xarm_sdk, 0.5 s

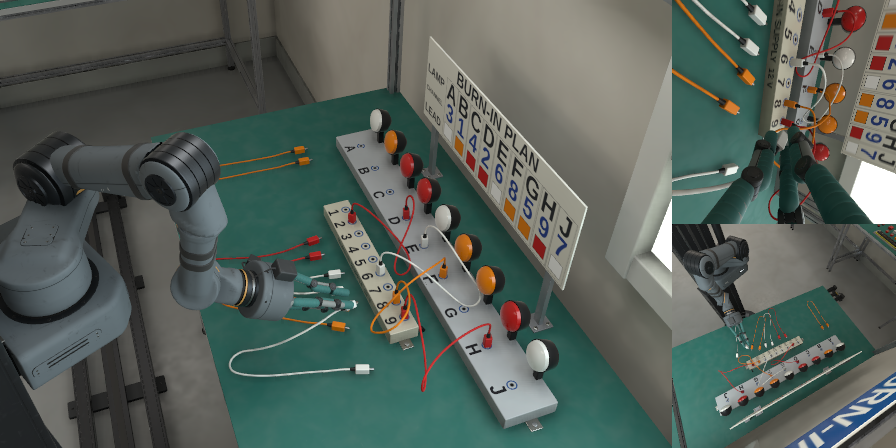R 478 -231 905, 79 -33 -52, 61 59 54, 17. Base. Camera -146 -888 1945, 50 54 -68, 72 -69 -2
arm.set_servo_cartesian([478.0, -230.9, 905.4, 134.1, 41.5, 99.7])
arm.set_gripper_position(111)
base.move(0.0, 0.0, 0.0)

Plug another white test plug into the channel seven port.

arm.set_servo_cartesian([514.4, -206.2, 933.8, 179.3, 43.8, 166.3])
arm.set_gripper_position(52)
